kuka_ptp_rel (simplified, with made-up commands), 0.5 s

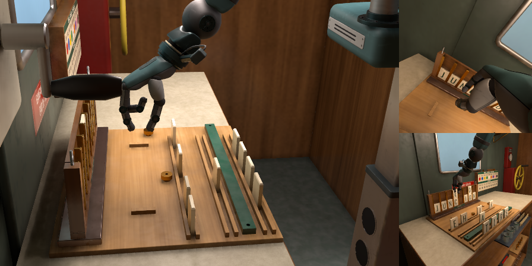R joints -98 54 92 -6 18, -59 641 192, -19 4 -98, 11 99 2, 11, tips 15 29 124, 15 65 126, 6 44 72. Torso joints 866. Base. Camera -941 670 597, 89 -15 -43, -15 -99 3

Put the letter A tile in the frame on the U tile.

PTP_REL {A1 0.96, A2 -1.91, A3 19.86, A4 -17.40, A5 -1.16}
GRIP(10.8)
SET_middle({middle_x 0.0, middle_y 0.2, middle_z 1.3})
